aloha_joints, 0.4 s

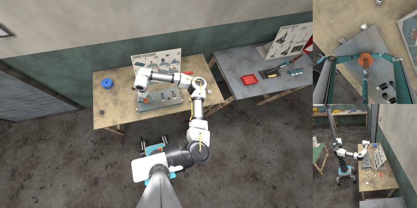R joints 92 28 -86 95 -94 93 -50, 517 -18 61, 1 -2 -100, 46 -89 2, 44, tips 0 -25 199, 25 15 199, -26 16 199. Torso joints 276. Base. Camera 120 -18 975, 35 -8 -93, -24 -97 0
[1.605, 0.482, -1.504, 1.663, -1.648, 1.626, -0.868, 0.25, 0.000, -0.025, 0.199, 0.025, 0.015, 0.199, -0.026, 0.016, 0.199, 0.276, 0.000, 0.000, 0.000]

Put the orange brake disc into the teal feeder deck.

[1.599, 0.483, -1.507, 1.665, -1.653, 1.621, -0.867, 0.16, 0.000, -0.017, 0.197, 0.010, 0.009, 0.195, -0.011, 0.007, 0.195, 0.276, 0.000, 0.000, 0.000]
